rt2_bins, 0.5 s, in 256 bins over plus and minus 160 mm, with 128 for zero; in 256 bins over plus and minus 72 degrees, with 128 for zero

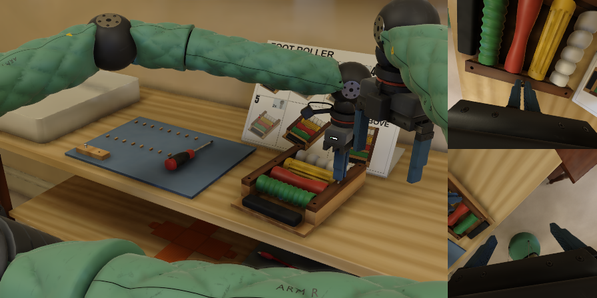R 603 -497 249, 1 0 -100, -48 -88 -1, 110. L 814 -353 80, 0 0 -100, 100 -3 0, 8. Base. Camera -125 -674 611, 75 50 -44, 56 -83 0

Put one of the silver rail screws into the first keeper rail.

0 128 128 128 128 128 128 0 127 128 126 128 128 128 255 128 128 128
